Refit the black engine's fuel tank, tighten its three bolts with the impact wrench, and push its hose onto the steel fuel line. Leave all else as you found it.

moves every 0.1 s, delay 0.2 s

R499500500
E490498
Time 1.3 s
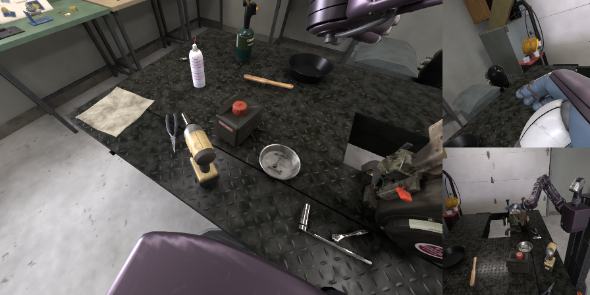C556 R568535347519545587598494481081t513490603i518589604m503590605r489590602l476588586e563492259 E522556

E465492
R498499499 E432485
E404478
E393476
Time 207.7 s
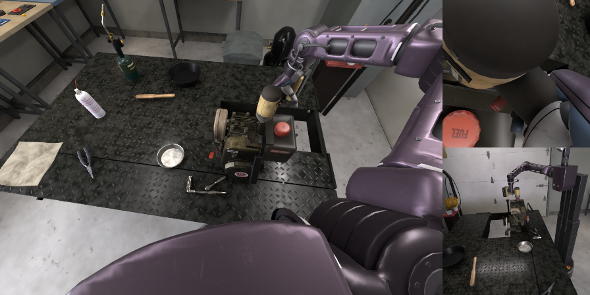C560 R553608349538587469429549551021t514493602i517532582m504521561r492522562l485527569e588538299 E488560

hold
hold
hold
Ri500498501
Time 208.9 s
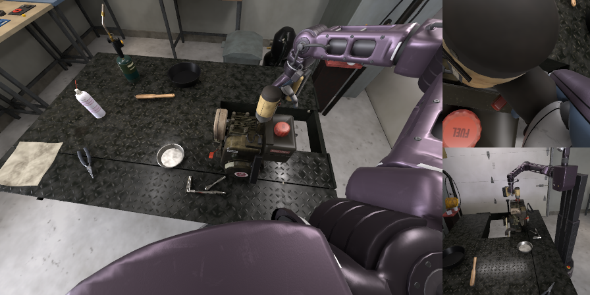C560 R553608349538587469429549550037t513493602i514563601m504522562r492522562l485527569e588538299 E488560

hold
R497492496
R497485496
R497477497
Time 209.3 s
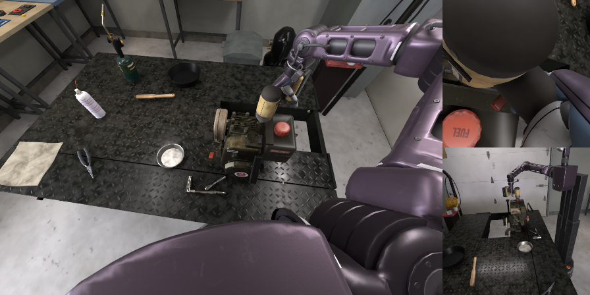C560 R553608349538587469429549550037t513493602i517563602m504522562r492522562l485527569e588538299 E488560

R498473498i500497500
R498474497
R498478498
R498485499
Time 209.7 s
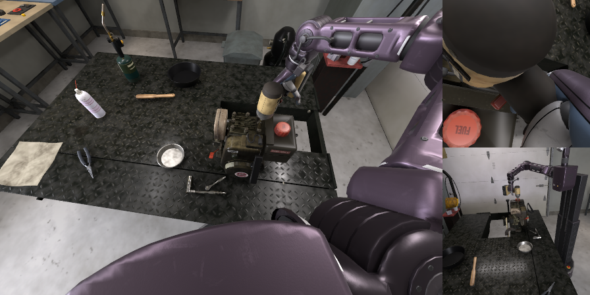C560 R553602348540587469429550550037t513493602i517562602m504522563r492522563l485527570e589535298 E488560

R498491499
hold
hold
B500502500
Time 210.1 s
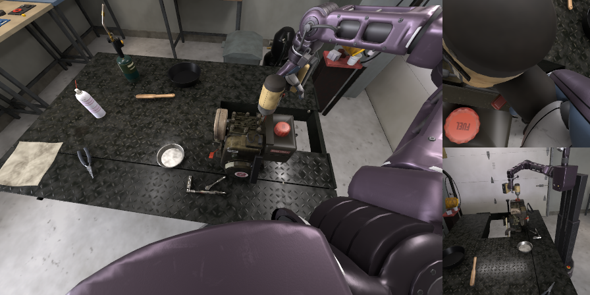C560 R553598348540586469429550550036t513493602i517560602m504522563r492522563l485527570e589534297 E488560

B501508499
B503516498
B505525497
B506534496
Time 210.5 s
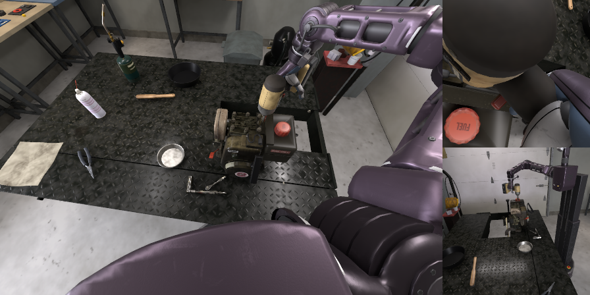C560 R553598348539586469429550550036t513493602i517560602m504522563r492522563l485527570e586534297 E488560

B507542496
B509548495
B510554494
B511559493
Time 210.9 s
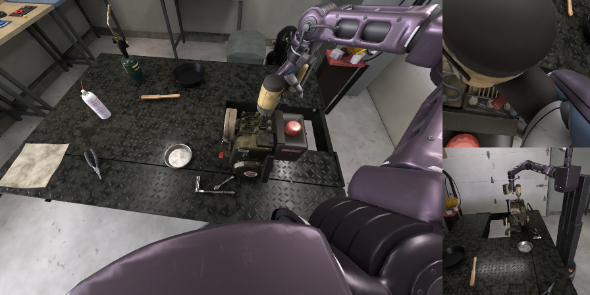C560 R552598348540586469429550550036t513493602i517560602m504522563r492522563l485527570e588534297 E488560

B511564493
B512568492
B513570492
B513571492
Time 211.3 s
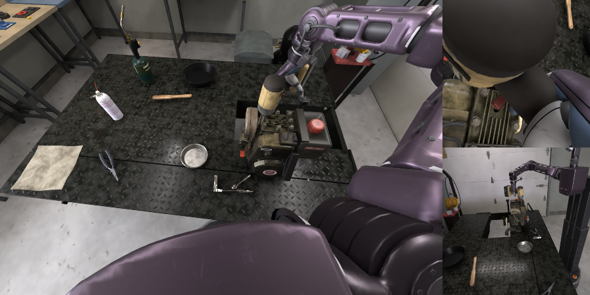C560 R552598348540586469429550550036t513493602i517560602m504522563r492522563l485527570e584534297 E488560

B513571492
B513569492
B513567492
B511563493
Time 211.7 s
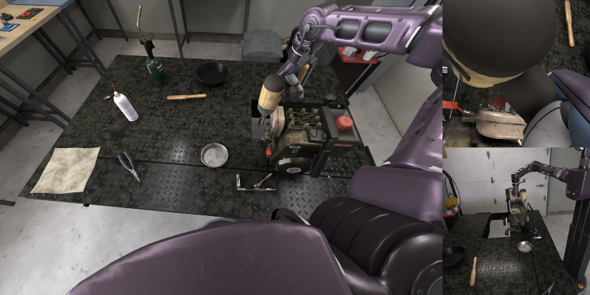C560 R553597348540586469429550550036t513493602i517560602m504522563r492522563l485527570e589534297 E488560

B510560493
B510554494
B509548495
B508542495
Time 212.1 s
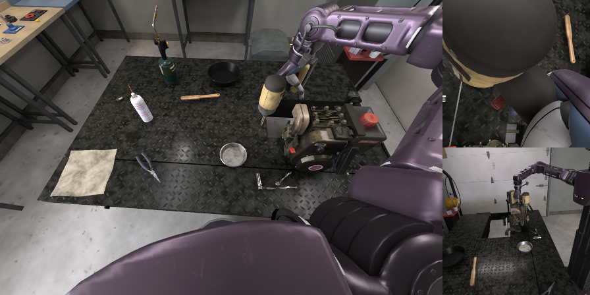C560 R553598348540586469429550550036t513493602i517560602m504522563r492522563l485527570e590534297 E488560

B506533496
B504525497
B503517498
B501509499
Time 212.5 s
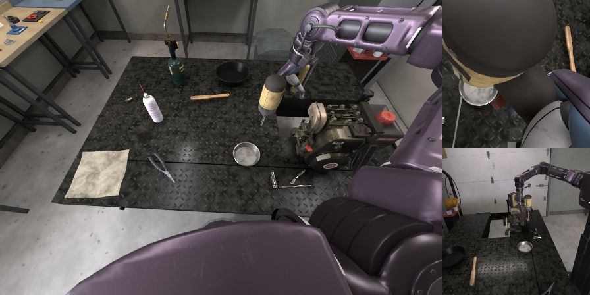C560 R554598348540586469430551550036t513493602i517560602m504522563r492522563l485527570e590534297 E488560

hold
hold
hold
hold
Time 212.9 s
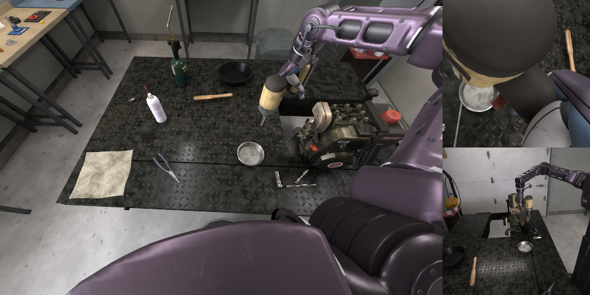C560 R554598348540586469429550550036t513493602i517560602m504522563r492522563l485527570e590534297 E488560

hold
R491499495500501504500
R487504491498502509500
R481510487496503514500
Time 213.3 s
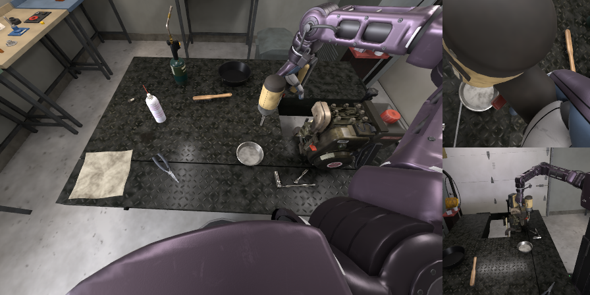C560 R553598348540586469429550550036t513493602i517560602m504522563r492522563l485527570e589534297 E488560

R476513485495504517500
R472516483494505519500
R470517482493505521500
R469518481494505521500
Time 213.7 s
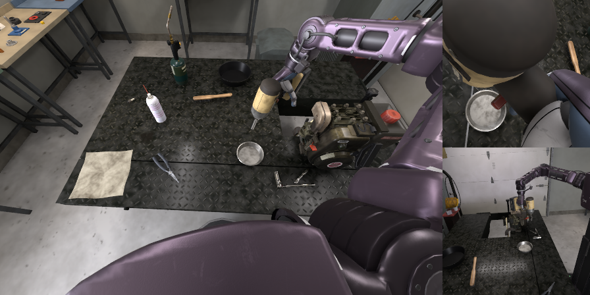C560 R546602344526589463424542550036t513493602i517560602m504522563r492522563l485527570e590538297 E488560

R469518480494506521500
R469518480495507521500
R470517481495507521500
R470516481495508520500
